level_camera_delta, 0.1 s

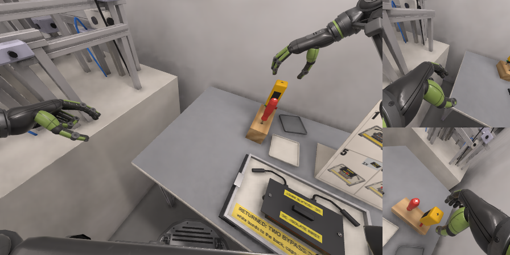R 354 239 480, 0 100 5, -92 -2 39, 68, tips 15 5 124, 21 89 125, 4 89 125, -13 89 121, -28 90 109. L -284 278 255, 70 71 9, 11 1 -99, 66, tips 15 -6 125, 24 -87 126, 7 -87 125, -10 -40 66, -21 -39 60. Base. Head 4 48. Camera 482, 0 75 66, 100 0 0

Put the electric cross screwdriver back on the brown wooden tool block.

R500491500500500500501t501500500i500500500m500501500r500500500l500499500 L500500500t500499500i500500500m500500500r500500500l500500500 B500500500 E501500
